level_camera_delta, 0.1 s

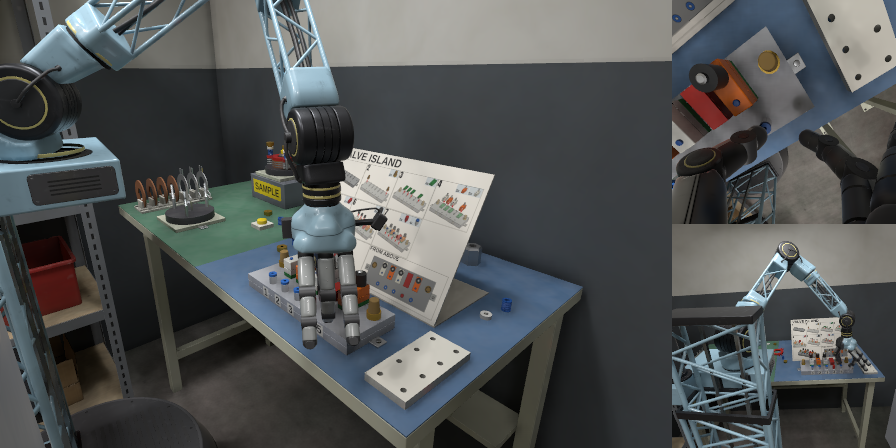R -17 364 607, 3 100 -1, 8 -2 -100, 37, tips 0 -32 177, 30 124 158, 0 28 178, -30 124 157. Base. Camera 443, 0 35 94, 100 0 0

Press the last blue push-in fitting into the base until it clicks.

R500468500499500500525t500485500i500501499m500511500r500500500 B500500500
